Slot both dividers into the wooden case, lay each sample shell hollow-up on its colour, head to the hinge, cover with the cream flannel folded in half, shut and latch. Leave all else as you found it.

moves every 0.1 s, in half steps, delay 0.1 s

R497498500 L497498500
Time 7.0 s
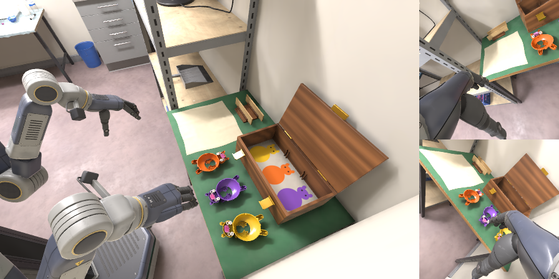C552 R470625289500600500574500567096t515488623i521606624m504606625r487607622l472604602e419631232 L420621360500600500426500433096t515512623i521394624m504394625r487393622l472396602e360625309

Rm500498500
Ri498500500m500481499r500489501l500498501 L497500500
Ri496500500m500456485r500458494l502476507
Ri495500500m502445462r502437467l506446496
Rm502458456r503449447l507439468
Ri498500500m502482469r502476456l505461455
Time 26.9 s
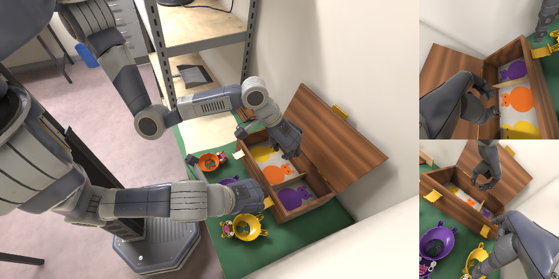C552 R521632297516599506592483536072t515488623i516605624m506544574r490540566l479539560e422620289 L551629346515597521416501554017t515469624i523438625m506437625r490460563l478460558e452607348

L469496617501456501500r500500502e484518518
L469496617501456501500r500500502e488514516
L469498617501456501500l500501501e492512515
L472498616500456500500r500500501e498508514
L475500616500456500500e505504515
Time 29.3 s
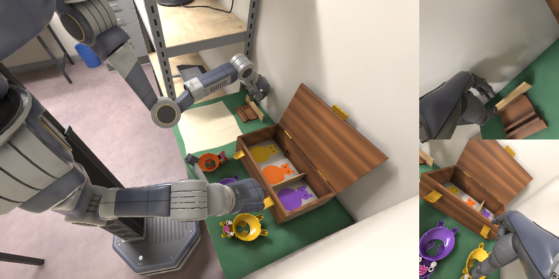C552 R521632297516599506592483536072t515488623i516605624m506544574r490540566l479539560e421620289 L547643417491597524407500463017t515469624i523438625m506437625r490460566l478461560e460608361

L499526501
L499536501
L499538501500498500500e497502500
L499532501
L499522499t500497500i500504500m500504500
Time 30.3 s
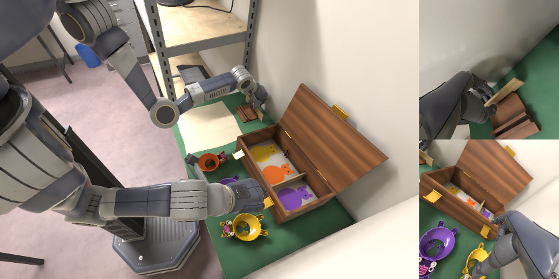C552 R521632297516599506592483536072t515488623i516605624m506544574r490540566l479539560e421620289 L547654418491597524407500463005t515464624i524444626m506444625r490460566l478461560e458609362

Lt500496500i500501500m500505500
L497500500t500499500i500502499m500501499
L497500500t501493498i499505498m499503498r500500499l501500499
L497496500t501487495i498509497m499506496r500500497l501500497
L497478500t502484493i498510496m499508495
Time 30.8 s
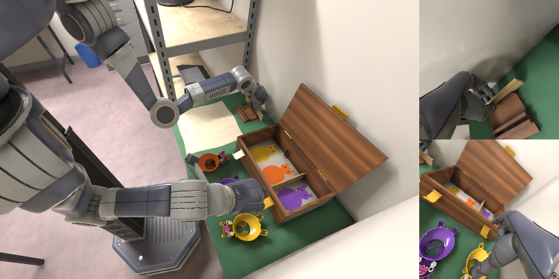C552 R521632297516599506592483536072t515488623i516605624m506544574r490540566l479539560e421620289 L547654418491597524407500463001t515462624i524445626m506445625r490460565l479461559e458609362

L497458497t502485494r500500497l501500497
L495440490500502500500t502485494i498510496m500508496r500500497l501499497
L489430479500506500500m500508497
L474432453500516500500r500500497l500500498
L461440423500526500500r500500497l500500498e462512474
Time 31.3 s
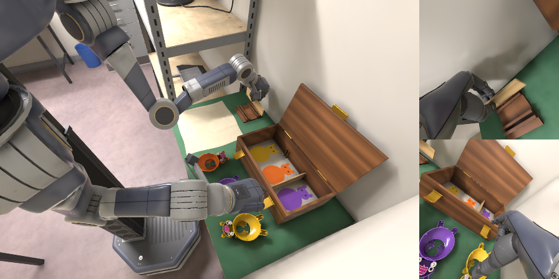C552 R521632297516599506592483536072t515488623i516605624m506544574r490540566l479539560e421620289 L544639413492597525405500468000t515461624i524447625m507446625r490460560l479460554e457609359

L459446405500534500500
L465454394499540501500
L486468389500550503500r499499498l500499499
L503482388500558503500
L517492390499562501500e499496492
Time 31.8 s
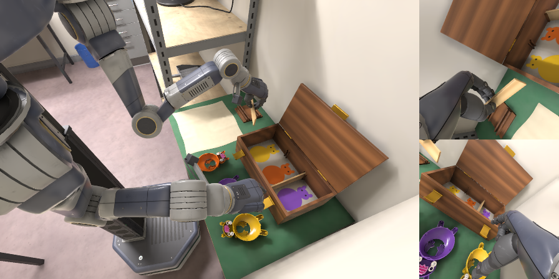C552 R521632297516599506592483536072t515488623i516605624m506544574r490540566l479539560e422620289 L539628384503596526400500510000t515461624i524447625m507446625r490459557l479459552e446613355

L527498393497564500500r500499499l500499499e511490488
L532502395499564499500e521488489
L529502398500562500500e526484491
L528500402500560500500r500498499e532480491
L526500411497556500500
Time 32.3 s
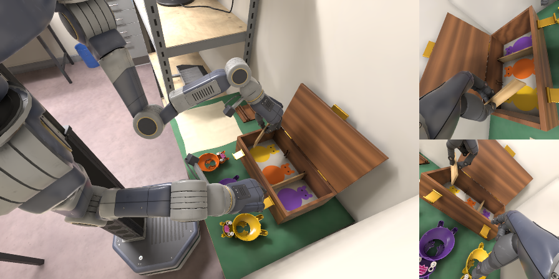C552 R521632297516599506592483536072t515488623i516605624m506544574r490540566l479539560e422620289 L547628355516596521423499564000t515461624i524447625m507446625r490458556l478459551e452609352

L521500431497544500500
L514500454499528499500
L506500478499514499500
hold
L497498500
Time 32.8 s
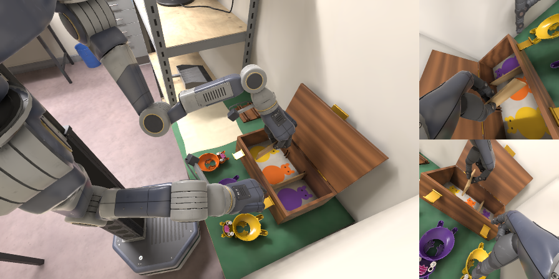C552 R521632297516599506592483536072t515488623i516605624m506544574r490540566l479539560e422620289 L551629344521597515440500580000t515461624i524447625m507446625r490457556l478458551e457606352

hold
L499502501
L501514501498498496500
L501528501497498492500
L497534500497508495500
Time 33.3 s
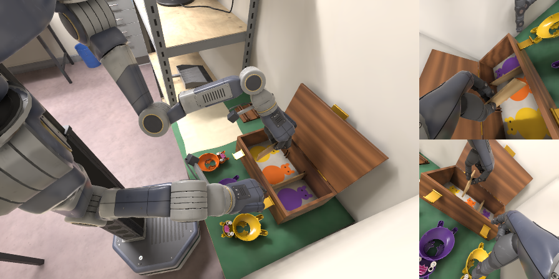C552 R521632297516599506592483536072t515488623i516605624m506544574r490540566l479539560e422620289 L552633344524596514440503580000t515461624i524447625m507446625r490457556l478458551e454608352

L496532502499520499500
L499528501500528500500
R499500501 L497528500500530500500
L497528500499522499500
L496528502500512500500
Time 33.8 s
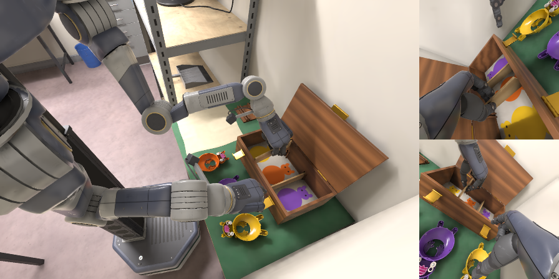C552 R521632297516599506592483536072t515488623i516605624m506544574r490540566l479539560e422620289 L552641344527596508459504591000t515461624i524447625m507446625r490457556l478458551e456608356

L496528502e500500500
L497530500500502500500e497500497
L496534499
L497536500
L496534502t503484494m498509495
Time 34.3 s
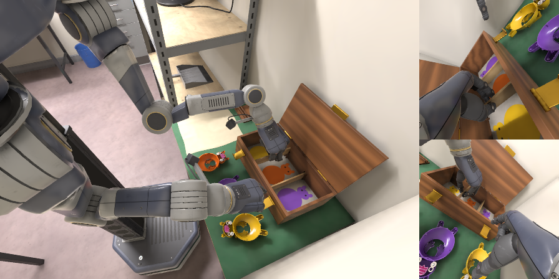C552 R521632297516599506592483536072t515488623i516605624m506544574r490540566l479539560e421620289 L552649344527596508461504592000t515461624i524447625m507446625r490457556l478458551e456609357

L494526500
L497514500
L497504500
hold
hold
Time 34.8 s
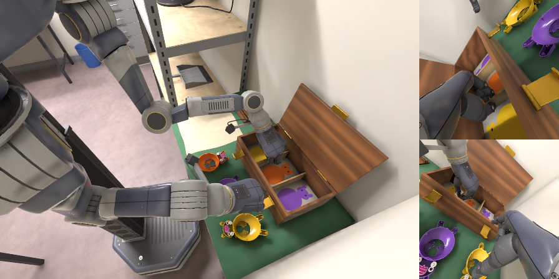C552 R521632297516599506592483536072t515488623i516605624m506544574r490540566l479539560e421620289 L552653344527596508460504592000t515461624i524447625m505446625r490457556l478458551e455610358

L497498500t503488496i498506498m500507497
R497498500500498500500t500501500i500499500 L497496500t501496499i499502499m500502499
R493500502501490501500t500505502i500495502m500500499r500500499l500500499 Lt500501500i500499500m500499500
R488504505503478503500t500503501i500498501m500499500 L499492499t500502500i500498500m500498500
R482508508504462504500t500503501i500498501 L497474500t500503500i500497500m500497500
R478510510504450504500t500504500i499496500 L497454503500496500500t500504500i500496500m500496500
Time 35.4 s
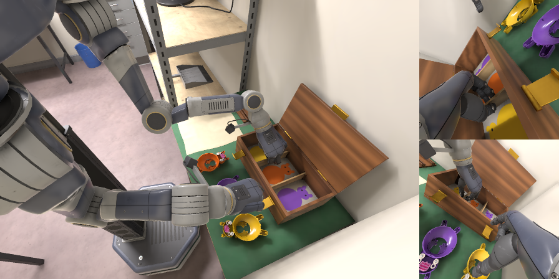C552 R519633298513599511585484550066t515491624i516602625m506543574r490540566l479539559e424621288 L551651344526596508461504592005t514464624i524445625m506444626r490457556l478458551e455609357

R475512513506444505500t500509502i500491502m500500499 L491432513501478501500t500505500i500493500m500494500r500502504l500500503
R474512514506442508500t500503500i500498500m500501500r500500501l500500501 L480418528503460503500t501503500i500495500r500501504l500501503
R474512514506440508500t500502500i500498500 L465420546502450504500t501503500i500495500m501496500r500502507l501502506e475506483
R473512516503440508500t500509501i500490501m500500499r500500499l500500499 L453430562499446507500t501503501i500496500m501496500r500501504
R474512517502440510500t500501500i500498500m501500500r500501500l501500500 L438456579498450509500r500500503l500500503
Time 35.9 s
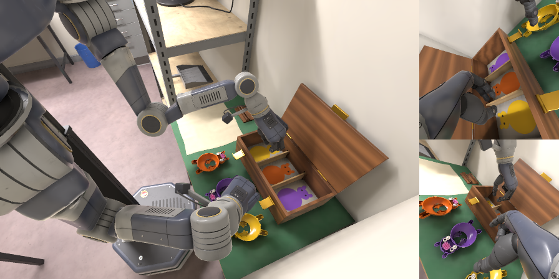C552 R513636302500598518552485584057t515497625i515596626m506544574r490540566l479539560e435623278 L546633351521597516435502576017t515469624i524437625m506437626r490459561l479460556e450611354

R474512517502442510500t500506499i500498499m500500501 L430478591496456507500t500504500i500497500m500497500r500500502l500500502
R474512517502442510500t500504499i500501499m500500501r500500501l500500501 L426492595495462506500r500500502
R474512517501440508500t500508499i500495499 L425494597493464505500t500503500i500497500m500497500r500500502e458522527
R474512517498440509500t500503500 L422494597493464505500t500502500r500500502l500500501e459520525
R474512517498442509500t500504500i500492500 L424494595493464505500t500503500i500497500m500497500r500501501e461518529
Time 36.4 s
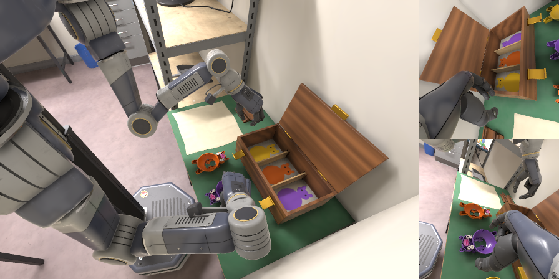C552 R505640306482597514499486599044t515507624i515589625m506544575r490540567l479539560e450621268 L527628376509598516411501545026t515474624i524433625m506433626r490459565l478460559e438618361

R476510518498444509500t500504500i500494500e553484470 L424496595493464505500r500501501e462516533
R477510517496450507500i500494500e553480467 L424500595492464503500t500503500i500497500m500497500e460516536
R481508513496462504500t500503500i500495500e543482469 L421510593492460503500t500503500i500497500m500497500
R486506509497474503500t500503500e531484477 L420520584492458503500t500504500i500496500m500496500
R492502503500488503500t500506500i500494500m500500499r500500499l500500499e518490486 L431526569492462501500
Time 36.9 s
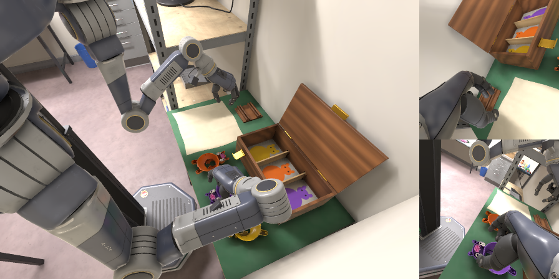C552 R499643310472596499455488589034t515512625i515580625m506544575r490540567l479539560e462616260 L504629403501600510400500507035t515478624i524428625m506428626r490460566l478460559e421622376

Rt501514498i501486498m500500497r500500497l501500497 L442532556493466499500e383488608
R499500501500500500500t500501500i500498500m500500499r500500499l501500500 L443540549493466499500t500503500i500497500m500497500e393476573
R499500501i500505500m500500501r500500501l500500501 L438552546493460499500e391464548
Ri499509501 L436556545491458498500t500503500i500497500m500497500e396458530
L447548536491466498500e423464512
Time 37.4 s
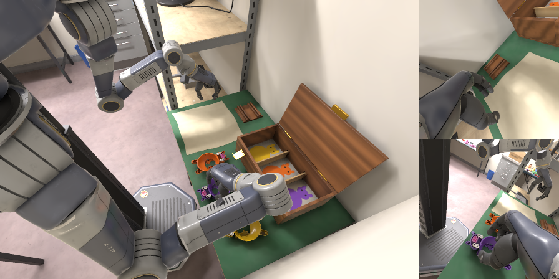C552 R499643310471596498454488588029t515516624i516577625m506544574r490540566l479539559e462616260 L490640416500600504403501475042t515482624i524424625m506424626r490460566l478460559e390615395

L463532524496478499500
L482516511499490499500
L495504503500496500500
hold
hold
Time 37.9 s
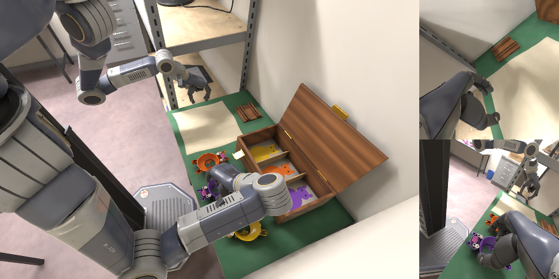C552 R499643310471596498454488588032t515515624i515579625m506544574r490540566l478539560e462616260 L484646420500600500408501461045t515483624i524423625m506423626r490460566l478460559e384612395

hold
hold
R482500505500502500500e486504498
R467502511500504500500e473506495
R470520516e474506493
R483538517500502500500e484504494
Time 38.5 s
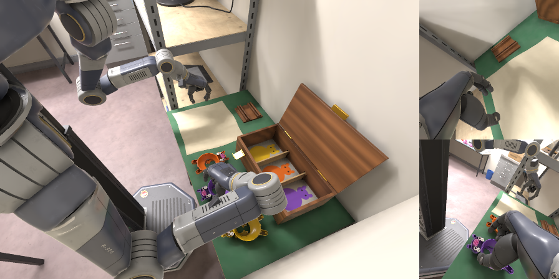C552 R494645313472596499455488589032t515515624i515579625m506544574r490540566l478539560e458617259 L484646420500600500408501461045t515483624i524423625m506423626r490460566l478460559e384612395

R495544512500502500500e493502496
R503540505e499500499
R506532502
R503524500t500505500i500496500
R500514500t500506500i500495500
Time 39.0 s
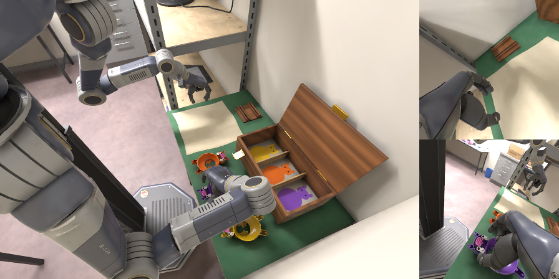C552 R495654314471596499456488589031t515515624i515579625m506544574r490540566l478539560e458617259 L484646420500600500408500461045t515483624i524423625m506423626r490460566l478460559e384612395

R499506501t500506500i500495500
Rt500505500i500495500
R499502499t500504500i500495500
Rt500504500i500495500
R499502499t500499500i500495500
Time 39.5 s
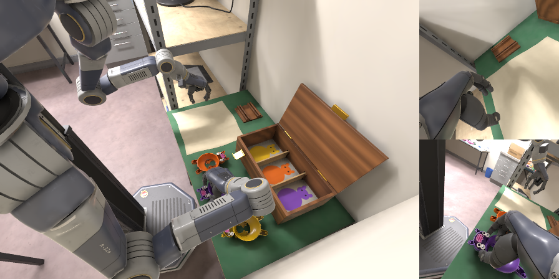C552 R495656315471596499456488589020t515523625i515572625m506544574r490540566l478539560e458617259 L484646420500600500408501461045t515483624i524423625m506423626r490460566l478460559e384612395

Ri500497500
Rt500504499i500496499m500500499r500500499l501500499
Rt501510498i501493498m500500497r500500497l501500497
Ri501493498
Ri501492498m500500497r500500497l501500497
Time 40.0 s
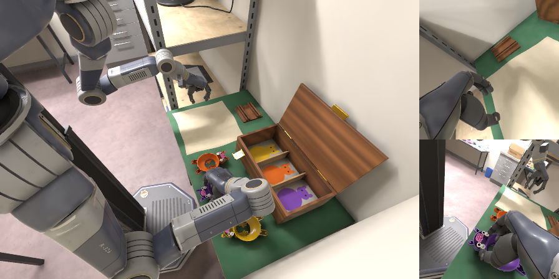C552 R495656315471596499456488589016t515524624i515568625m506544572r490540565l479539558e457617259 L484646420500600500408501461045t515483624i524423625m506423626r490460566l478460559e384612395

Rt500507499m500500497r500500497l501500497
R499500499m500500497r500500497
Rm500500497r500500497l500500498
Rm500500497r500500497l500500498
hold
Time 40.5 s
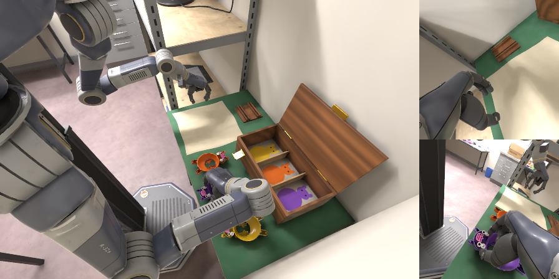C552 R495656314471596499456488589016t515525624i515568625m506544567r491540560l479539554e457617259 L484646420500600500408501461045t515483624i524423625m506423626r490460566l478460559e384612395

Rt501508499m500500497r500501498l500501498
Rt501508498i501492498m500500497
R494490498t501509498i501491498r499501498
R487472494m500501498r499501499l500501499
R480450490500504500500e484502491
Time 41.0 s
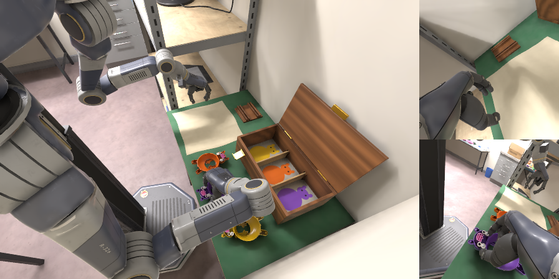C552 R494654314472596499456488589015t515525624i515568625m506544563r490541557l479541552e456617259 L484646420500600500408500461045t515483624i524423625m506423626r490460566l478460559e384612395

R474430487500510500500e480496474
R480418490500526500500r500501499l500501499e481492462
R498412496500546500500t500510498i501490498e483488456
R520418502501558501500r500502499e487490467
R539430505501562501500e492496488
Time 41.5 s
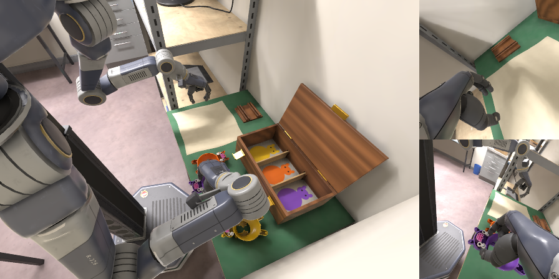C552 R492634313473596506480488597016t515525624i515568625m506545563r490542556l478542551e451616250 L484646420500600500408501461045t515483624i524423625m506423626r490460566l478460559e384612395

R560452508500562500500t501510498
R581474508500562500500
R594490508500562500500
R601498509500564500500
R602502508500564500500
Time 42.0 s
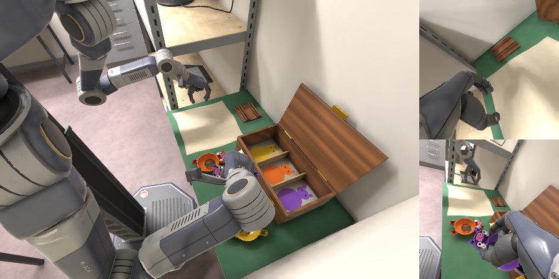C552 R512625315480596521538488592016t515526624i515568625m506545563r490543556l478542551e455615251 L484646420500600500408501461045t515483624i524423625m506423626r490460566l478460559e385612395

R598502507501562499500
R591502506500562497500 L497500500
R584502505499564499500
R575502502499564499500
R567504500500564497500
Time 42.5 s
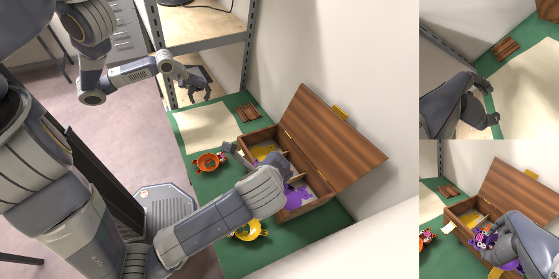C552 R540626317496596528586488550015t515526624i515568625m506545563r490543556l478542551e460615254 L484646420500600500408501461045t515483624i524423625m506423626r490460566l478460559e384612395

R557504499500564497500
R549504498499564499500
R544506496499564499500
R537506495499564499500
R531506495497564500500e534492525
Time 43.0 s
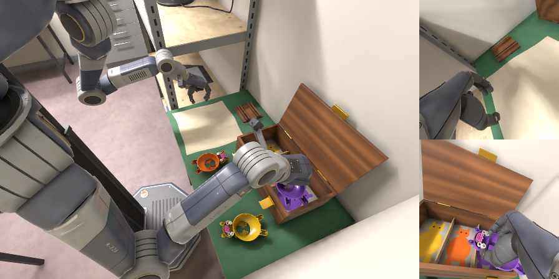C552 R554626316512596526599488499015t515526624i515568625m506545563r490543556l478542551e465615262 L484646420500600500408501461045t515483624i524423625m506423626r490460566l478460559e384612395

R529506494497564500500e544486526
R529504494499564499500e550482531
R531504495499564499500
R531502495500562500500
R531502495500562500500
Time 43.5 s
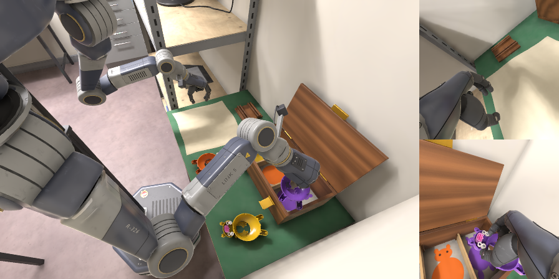C552 R563628314525596514581488443015t515526624i515568625m506545563r490543556l478542551e479610271 L484646420500600500408501461045t515483624i524423625m506423626r490460566l478460559e384612395

R529502494500562500500
R528502495500558500500
R524502497500548500500
R517500496499536499500
R508498497499522499500
